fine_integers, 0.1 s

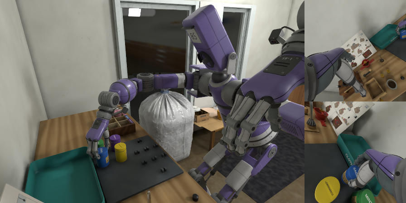R 685 -15 80, 0 0 -100, 74 67 -1, 43, tips 15 16 124, 24 74 125, 6 74 125, -10 40 63. L 436 442 359, 0 0 -100, -100 0 0, 96, tips 15 12 123, 21 -106 124, 4 -106 125, -13 -107 122. Base. Camera 700 628 528, -34 -87 -36, -93 37 -3
68541,-1528,8005,-12800,-28669,75,4326,1532,1592,12448,2374,7424,12547,594,7411,12534,-983,4049,6331,43621,44163,35920,22220,-22202,4,9600,1504,1203,12307,2108,-10567,12423,399,-10621,12530,-1252,-10690,12154,0,0,0

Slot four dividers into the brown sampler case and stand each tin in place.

68540,-1528,11105,-12797,-28666,72,2826,1632,3492,12048,2274,6424,12347,594,6411,12234,-983,4049,6031,43600,44162,35931,22222,-22203,7,9600,1504,1203,12307,2108,-10567,12423,399,-10621,12530,-1252,-10690,12154,-10,-4,0
